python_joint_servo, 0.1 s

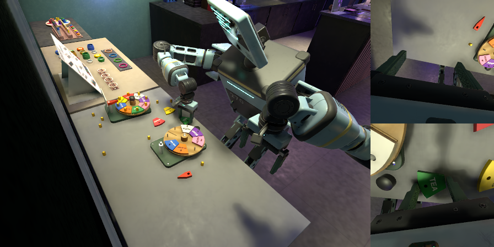R joints 130 47 -105 137 -93 80 69, 357 -175 17, 0 -1 -100, 35 -94 0, 61. L joints 151 59 -88 103 -69 112 -131, 457 329 265, 0 0 -100, 0 -100 0, 110. Torso joints 323. Base. Camera 892 523 740, -46 -60 -65, -82 58 5
right.servo_j([2.274, 0.818, -1.832, 2.389, -1.626, 1.399, 1.201])
right.gripper.move(0.061)
left.servo_j([2.639, 1.031, -1.540, 1.805, -1.196, 1.947, -2.290])
left.gripper.move(0.110)
torso.move(0.323)
base.move(0.000, 0.000, 0.000)

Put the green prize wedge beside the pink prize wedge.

right.servo_j([2.269, 0.817, -1.835, 2.387, -1.633, 1.396, 1.202])
right.gripper.move(0.044)
